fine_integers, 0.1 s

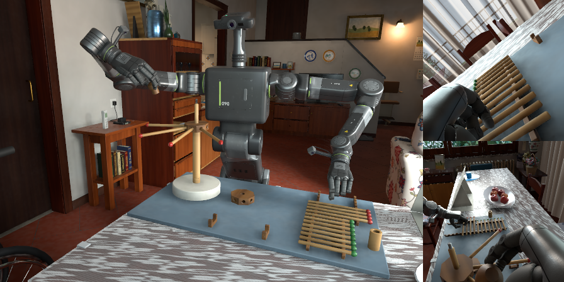R 489 -200 410, -51 39 -76, 53 84 8, 29, tips 15 25 124, 24 69 125, 6 69 125, -10 43 56, -22 42 51. L 429 410 43, 35 -4 -94, -93 10 -35, 7, tips 17 -31 106, 18 -63 108, 6 -43 74, -10 -40 66, -22 -39 59. Base. Camera 1423 279 476, -93 -27 -24, -28 96 1
48904,-19976,40984,-6463,-23852,-3457,2948,1527,2488,12447,2389,6949,12519,606,6922,12533,-974,4348,5555,-2190,4150,5087,42861,40974,4319,-19232,21462,-3891,713,1743,-3126,10585,1790,-6339,10780,609,-4337,7374,-955,-3996,6612,-2151,-3950,5944,0,0,0

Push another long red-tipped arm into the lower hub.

48900,-19951,40990,-6459,-23856,-3465,1496,1573,3687,12158,2248,6414,12348,597,6330,12341,-982,4284,5577,-2154,4151,5087,42929,40886,4393,-19233,21460,-3897,709,1778,-3141,10650,1790,-6318,10768,602,-4351,7398,-956,-3998,6626,-2137,-3950,5949,5,-7,-2
